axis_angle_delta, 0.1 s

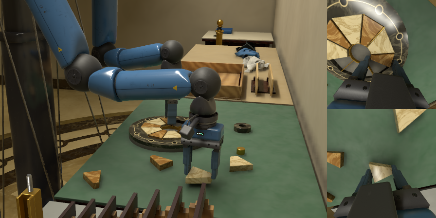R 562 -196 37, 0 0 -100, 100 5 0, 58. L 352 135 42, -1 -1 -100, -47 88 0, 67. Base. Camera 807 -1057 487, -36 88 -31, 93 38 1

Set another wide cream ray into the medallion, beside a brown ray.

right position: -0.3 0.8 1.9; rotation: 0.00 0.00 -1.00 4.4; gripper: 4.6
left position: -0.3 0.9 0.8; rotation: 0.03 -0.07 1.00 3.1; gripper: 7.5
base: 0.0 0.0 0.0
